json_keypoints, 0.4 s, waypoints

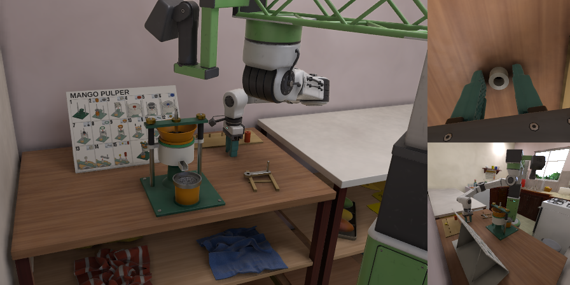R 664 -346 16, 0 0 -100, 86 -52 0, 37. Base. Camera -175 910 703, 55 -74 -40, -79 -61 4
{"arm": {"points": [663.4, -346.1, 135.8, 639.6, -331.1, 15.7, 688.0, -360.4, 15.8]}, "base": [0.0, 0.0, 0.000]}

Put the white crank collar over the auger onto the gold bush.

{"arm": {"points": [663.8, -346.7, 136.6, 655.8, -340.7, 16.6, 672.9, -351.1, 16.6]}, "base": [0.2, 0.3, 0.000]}
